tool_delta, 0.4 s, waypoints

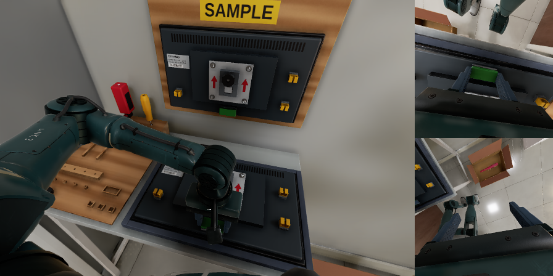R 409 213 35, 0 100 0, 91 0 -41, 110. L 14 472 223, 0 100 -1, -97 0 25, 55. Base. Head 24 41. Camera 530, 0 66 75, 100 0 0

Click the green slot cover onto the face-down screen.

R500500500 L500500509500500500491
